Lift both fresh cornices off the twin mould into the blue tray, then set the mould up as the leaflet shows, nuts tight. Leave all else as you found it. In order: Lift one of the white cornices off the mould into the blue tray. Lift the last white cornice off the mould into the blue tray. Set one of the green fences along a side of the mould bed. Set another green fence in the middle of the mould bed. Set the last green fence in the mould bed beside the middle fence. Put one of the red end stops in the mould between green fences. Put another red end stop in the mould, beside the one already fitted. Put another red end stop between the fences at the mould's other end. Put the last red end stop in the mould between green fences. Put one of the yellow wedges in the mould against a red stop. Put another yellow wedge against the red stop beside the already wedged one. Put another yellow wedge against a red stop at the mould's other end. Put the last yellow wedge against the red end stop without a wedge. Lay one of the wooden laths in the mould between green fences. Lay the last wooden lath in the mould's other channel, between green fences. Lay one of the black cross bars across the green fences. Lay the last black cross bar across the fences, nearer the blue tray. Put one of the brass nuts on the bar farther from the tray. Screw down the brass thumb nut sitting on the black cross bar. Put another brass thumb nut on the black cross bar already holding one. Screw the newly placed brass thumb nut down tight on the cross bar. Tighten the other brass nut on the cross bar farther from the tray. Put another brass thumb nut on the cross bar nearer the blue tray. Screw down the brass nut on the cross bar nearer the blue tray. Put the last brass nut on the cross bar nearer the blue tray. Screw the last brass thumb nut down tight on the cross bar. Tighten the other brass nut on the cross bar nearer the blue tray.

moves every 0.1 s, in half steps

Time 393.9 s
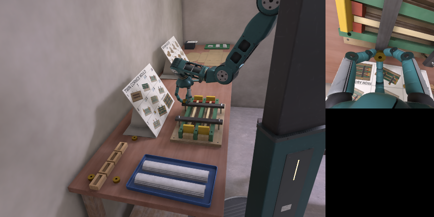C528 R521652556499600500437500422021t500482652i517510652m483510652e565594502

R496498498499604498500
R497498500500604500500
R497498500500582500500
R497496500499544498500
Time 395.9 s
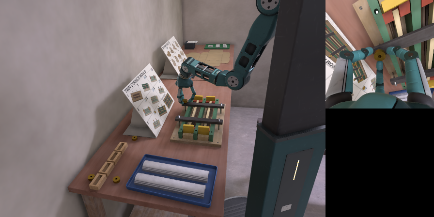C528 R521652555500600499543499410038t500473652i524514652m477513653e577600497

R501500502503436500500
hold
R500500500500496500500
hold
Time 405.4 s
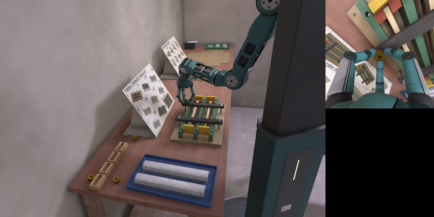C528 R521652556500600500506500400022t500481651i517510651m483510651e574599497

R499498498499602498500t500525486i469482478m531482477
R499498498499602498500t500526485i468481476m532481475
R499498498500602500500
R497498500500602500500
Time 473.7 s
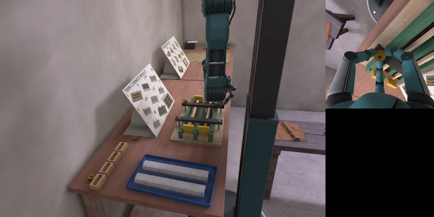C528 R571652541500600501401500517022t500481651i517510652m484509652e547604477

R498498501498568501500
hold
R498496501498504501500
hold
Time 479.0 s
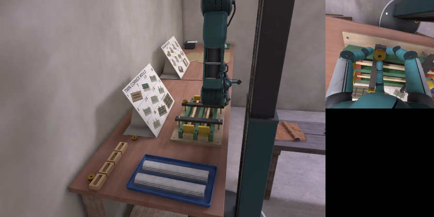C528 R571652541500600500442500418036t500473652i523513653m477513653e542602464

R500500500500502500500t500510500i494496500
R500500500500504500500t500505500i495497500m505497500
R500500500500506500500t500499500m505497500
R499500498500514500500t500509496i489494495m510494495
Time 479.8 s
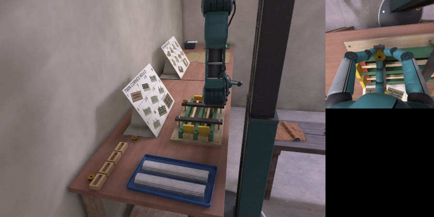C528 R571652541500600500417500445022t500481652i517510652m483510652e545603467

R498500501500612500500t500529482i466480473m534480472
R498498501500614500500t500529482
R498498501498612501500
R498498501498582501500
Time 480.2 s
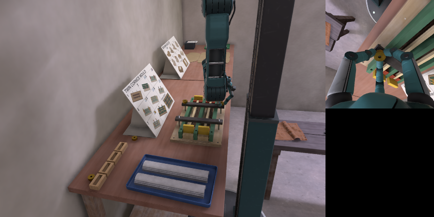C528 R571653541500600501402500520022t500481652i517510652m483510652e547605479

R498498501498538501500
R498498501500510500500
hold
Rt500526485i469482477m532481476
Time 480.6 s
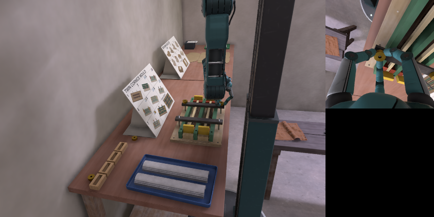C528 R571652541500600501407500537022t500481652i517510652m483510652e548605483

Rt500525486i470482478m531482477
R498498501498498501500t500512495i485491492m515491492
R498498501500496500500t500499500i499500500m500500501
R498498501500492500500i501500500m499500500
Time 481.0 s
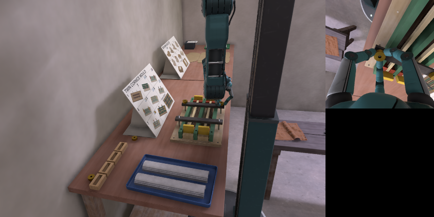C528 R571652541500600500407500536024t500480652i517510652m483510653e548605483

R498500501500484500500t500499500i501501500m499501500
R498500501500454500500t500499499i501501499m499501499
R498500501500416500500t500498499i503502499m497502499
R500500500500390500500t500496499i504503500m495503500
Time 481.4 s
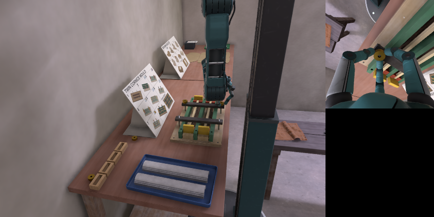C528 R571652542500600500400500504029t500477652i519511652m481511652e547604477

R499500498500384500500t500495500m496502500
R501500497502388499500t500497500
R501500497502394499500
R502500499502416499500
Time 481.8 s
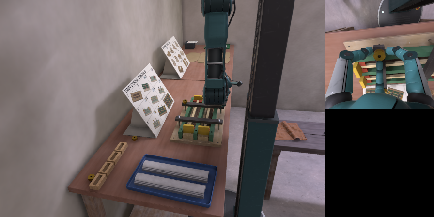C528 R570652541500600499428499431037t500473652i523513652m477513652e544603465

R501500502502456499500
R501500502
R500500500500498500500
hold
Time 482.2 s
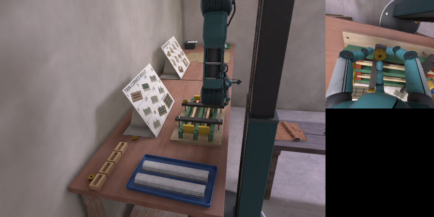C528 R571652542500600500443500418037t500473652i523513652m477513652e542602464

Rt500500501
Rt500504501i496498500m504498500
R500500500500502500500t500509500i491495500m509495500
R500500500500504500500t500503499i496498499m504498499
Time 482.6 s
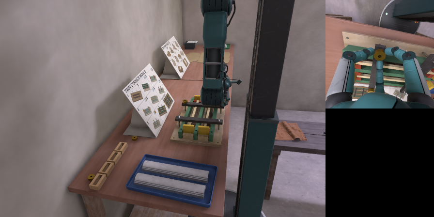C528 R571652541500600500442500418027t500478653i519511653m481511653e542602464

R500500500500506500500t500512494i484491492m516491492
R500500500500510500500t500519490i475486484m524486484
R501500502500520500500t500520490i475485484m525486484
R501498502500542500500
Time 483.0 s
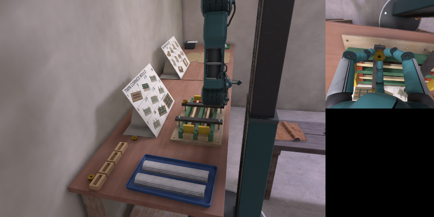C528 R571653541500600500433500425022t500480651i516510651m484509651e543602464

R500498500500574500500t500520490i475485484m525486484
R501498502500600500500m524486484
R501498502500610500500
R501498502500612500500t500523487i472484480m528484480
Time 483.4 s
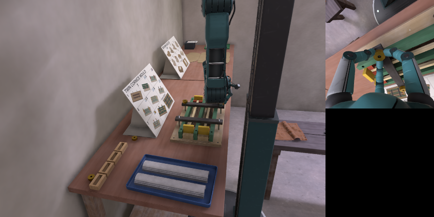C528 R571653541500600500401500485022t500480651i516509651m484509651e547604472

R500498500500612500500t500526485i469482476m531482477
R500498500500592500500t500527484i468481475m532481475
R502498499498550501500i468481475
R502496499498516501500t500526486i470482478m530482478
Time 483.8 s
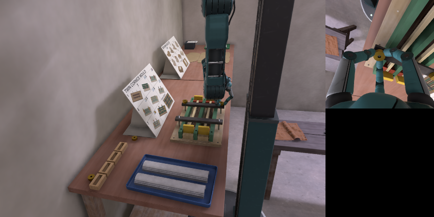C528 R571653542500600500407500536021t500480651i516509651m484509651e548605483

Rt500520490i476485484m524485484
Rt500523488i473483481m527484481
Rt500513494i484490491m516490491
R502498499500496500500t500501499i498499499m502499499
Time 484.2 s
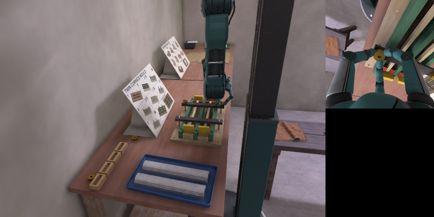C528 R571653542500600500407500537022t500479651i517510651m484509651e548605483

R501498497500492500500t500499500i501500500m499500500
R499498498500486500500t500499500i501500500
R500500500500464500500t500498500i501500500m499501500
R500500500501426502500i501501499m499501499
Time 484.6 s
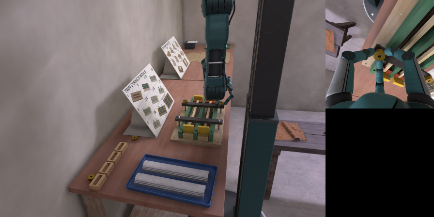C528 R571652542500600500403500525027t500477651i519511652m482510652e548605481

R499500498501398502500t500497499i502501499m498501499
R499500498502386499500m498501500
R499500498502386499500t500498500i502501500m497501500
R500500500502392499500t500499501i503502501m497502501
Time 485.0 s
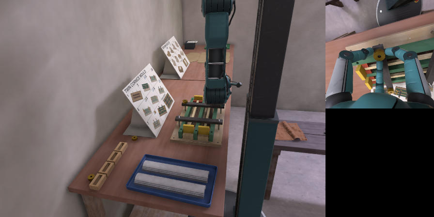C528 R571652541500600499418499443032t500474651i521512651m480512651e546603468

R500500500502406499500t500499501m497502501
R502500499502444499500t500499501
Rt500499501m498501501
R500500500500496500500
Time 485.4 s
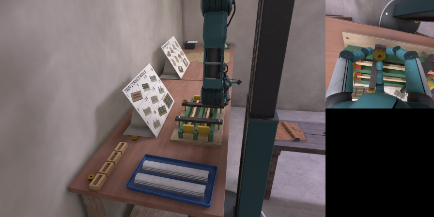C528 R571652541500600500442500419037t500473652i523513652m477513652e542602464

R500500500i501501500
hold
R500500500500502500500t500503500i498499500m503498500
Rt500509500i493496500m508496500
R500500500500502500500t500503499i496498499m504497499
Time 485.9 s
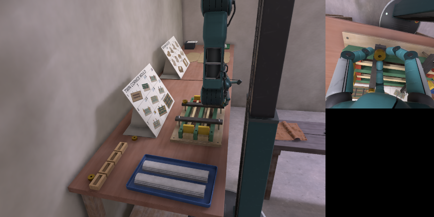C528 R571652541500600500442500419035t500474652i523513652m478513653e542602464

R500500500500504500500t500513495i484491493m517490492
R500500500500510500500t500501500i498499500m503498500
R500500500500518500500t500504499i496498499m505497498
R500498500500532500500t500513494i484491491m516491491
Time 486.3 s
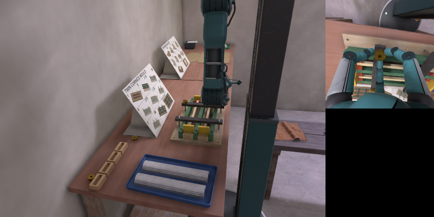C528 R571652541500600500436500423025t500479652i519511652m483510652e543602464

R499500498500564500500t500523487i472484481m528484480
R500500500500594500500t500526485i469482478m531482477
R499500498500608500500t500527484i468481476m532482475
R499498498500612500500i467481475m532481475
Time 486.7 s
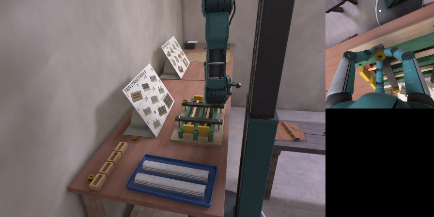C528 R571653542500600500405500470022t500481651i517510651m484509651e546604471

R499498498500612500500
R499498498498602501500
R499498498498564501500
hold
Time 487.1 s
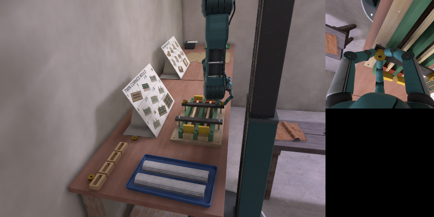C528 R571653542500600500407500536022t500481651i517510651m484509651e548605483

hold
Rt500525486i469482477m531482477
R497498497500498500500t500513494i483490491m516491491
R497498497500494500500t500499500i499500500m501500500
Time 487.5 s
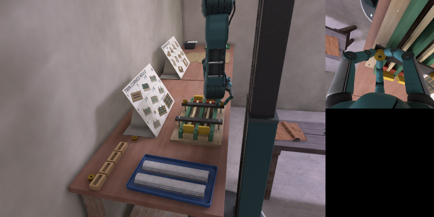C528 R571653542500600500407500537022t500480651i517510651m484509651e548605483

R497498499500488500500i501500500m499500500
R499500498500476500500t500499500i501501500m499500500
R499500498500442500500t500499499i501501499m499501499
R497500499500406500500t500498499i502501499m498501499
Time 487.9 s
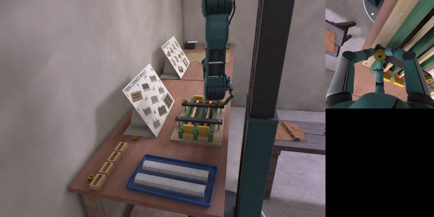C528 R571653542500600500402500517027t500478651i519511651m482511652e548605480

R499500498500386500500t500497499
R499500498500384500500t500498500i502501500
R500498500503390501500i501500500
R500498500503396501500t500500501i501500501m498501501
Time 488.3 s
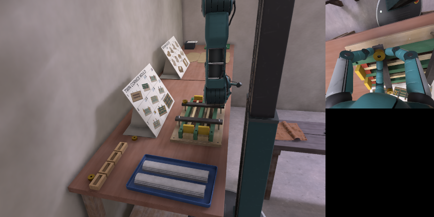C528 R570653541499600499419499441031t500475651i521512651m480511651e545603467

R503498501502426499500t500499501i502501501m497502501
R503500501502466499500t500498501
Rt500498501i502501501m497502501
hold
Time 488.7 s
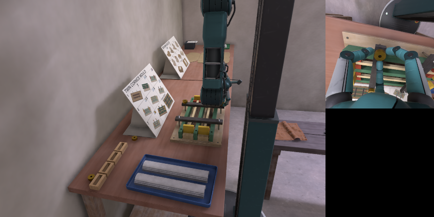C528 R571652542500600500443500418036t500474652i523513652m478513652e542602464

R499500498m500500501
Rt500506500i495497500m505497500
Rt500511500i491495500m509495500
R500500500500504500500t500506498i493496497m507496497
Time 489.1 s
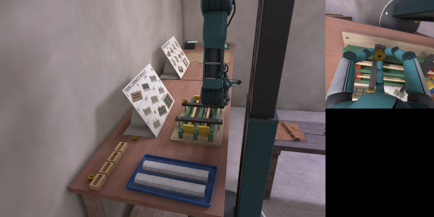C528 R571652541500600500442500418026t500479653i519511653m482511653e542602464

R500500500500506500500t500514493i482489490m518489490
R498500501500514500500t500522487i472484481m527484481
R500498500499524498500t500521489i475485484m524486484
R498498501500550500500t500520490
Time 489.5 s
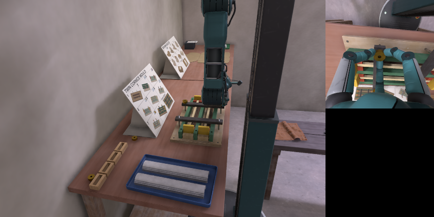C528 R571653541500600500432500427023t500480651i517510651m484509651e543602464

R498498501500584500500t500521489i475485483m525485483
R498498501500606500500t500519490i476486485m523486485
R498498501500612500500t500522488i473484482m527484482
R498498501500612500500t500525486i470482478m530483478
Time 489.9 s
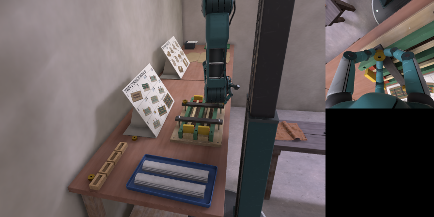C528 R571653541500600501400500491022t500480651i517510651m484509651e547604473

R498498501498612501500t500527484i468481475m532482475
R500498500498582501500
R500496500497538499500i469481476
Rt500525485i469482477m531482476
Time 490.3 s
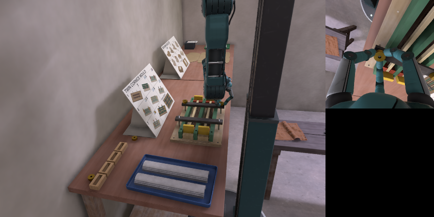C528 R571653541500600500407500536022t500481651i517510651m483510651e548605482

R498496501500502500500t500520490i475485484m525485483
Rt500518491i478487486m523486486
Ri477486485m524486485
Rt500520489i475485483m525485483
Rt500518491i478486486m523486485
R500498500500498500500t500512494i485491491m515491491
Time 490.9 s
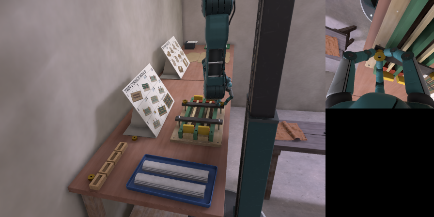C528 R571653541500600500407500537022t500480651i517510651m483510651e548605483

R500498500500496500500t500503499i496498499m504498499
R498498501500494500500t500499500i501500500m499500500
R498498501500488500500t500499500m499501500
R500500500500472500500t500499499i501501499m499501499
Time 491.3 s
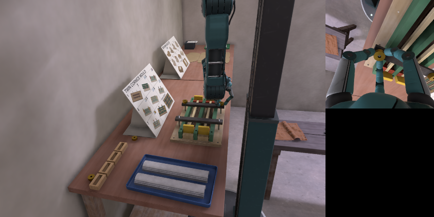C528 R571653541500600500405500532027t500478652i519511652m482511652e548605482

R500500500500436500500t500498499i502501499m498501499
R500500500500402500500i502501500m498501500
R499500498500386500500t500498500i502501500
R499500498500386500500t500498501i502501501m497502501
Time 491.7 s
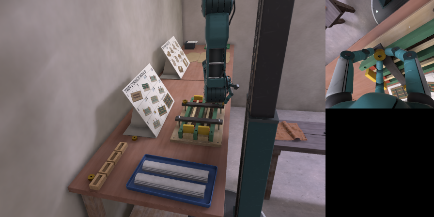C528 R571653542500600500401500483030t500476651i520512651m480511651e547604472

R499500498502390499500t500498501i502501501m497502501
R501500497502400499500t500498501i502501501
R502500499502436499500i502501501
R501500502502474499500m499501500
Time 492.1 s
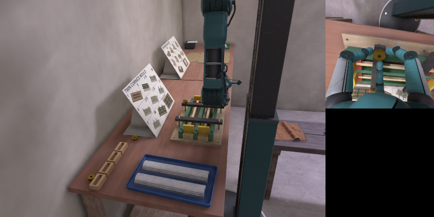C528 R571652541500600500441500419036t500474652i522513652m477513652e543602464

R500500500
Rt500499500
Rt500502500i498499500m501499500
Rt500507500i493496500m506496500
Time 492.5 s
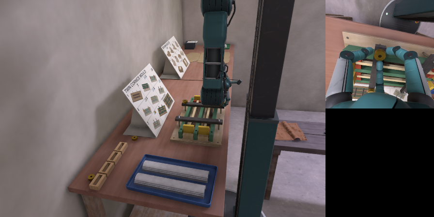C528 R571652541500600500442500418036t500474652i522513653m477513652e542602464

Rt500505500i497498499m504498500
R500500500500504500500t500510496i486492493m514492494
R500500500500508500500t500500501i499500500m502499500
R500500500500516500500t500501500i499499500m501499500
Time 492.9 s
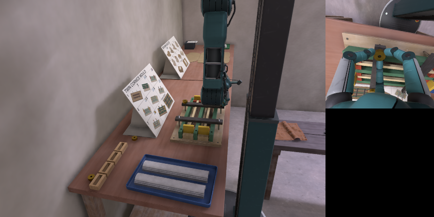C528 R571653541500600500440500420025t500479652i518510651m482510651e542602464

R500500500500526500500t500512495i485491493m514492493
R500500500498558501500t500524487i471483481m528484481
R500500500498590501500
R501500502500608500500t500521489i477486485m524486485
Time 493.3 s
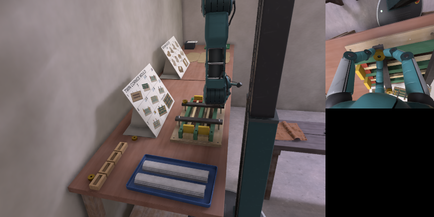C528 R571653541500600500410500457022t500480652i516509651m484509651e545603468

R501500502500612500500t500524487i474485482m526484482
R501498502500612500500t500526485i471483479m529483479
R500498500500606500500t500529483i469481475m532481475
R502498499500572500500
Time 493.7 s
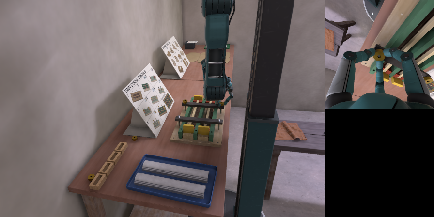C528 R571653542500600501405500531022t500480652i516509651m484509651e548605480

R502498499498530501500
Rm531481476
R502498499500500500500
hold
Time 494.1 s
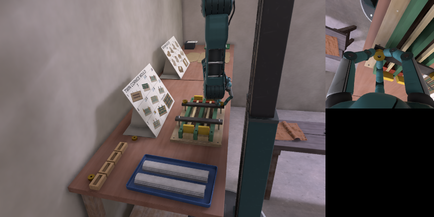C528 R571653542500600500407500537022t500480652i516509651m484509651e548605483

hold
R502498499500498500500t500524487i474484482m526484482
R502498499500494500500t500509496i489493495m511493495
R501498497501488502500t500499500i500500501m500500501
R501500497501476502500t500499500i501500500m499500500
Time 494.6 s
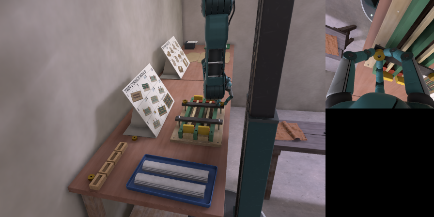C528 R571653542500600500406500533024t500479652i517510652m483510652e548605482

R502500499500444500500t500498500i501501499m499501499
R500502500500408500500t500498500i501501499m499501499
R499500498500390500500t500497500i501501499m498501500
R499500498502386499500m498501500
